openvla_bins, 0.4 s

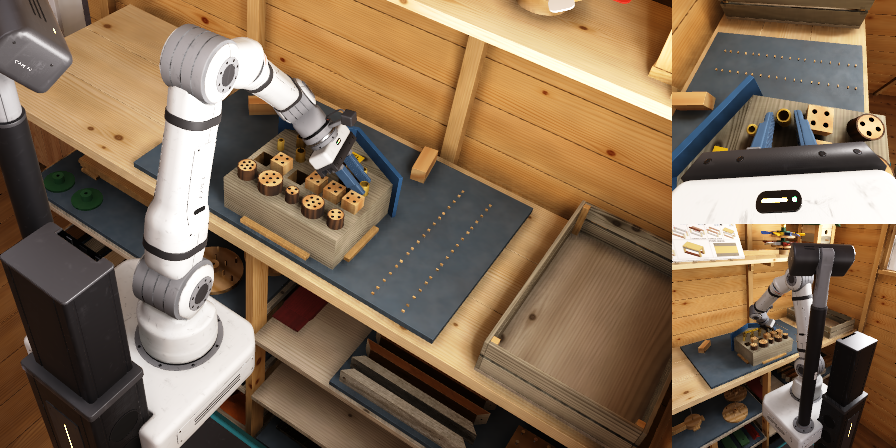R 51 -81 1555, 60 71 37, -34 65 -68, 28. Base. Camera 2049, 9 -70 -71

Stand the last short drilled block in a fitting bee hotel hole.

136 101 110 126 114 123 66 128 128 128
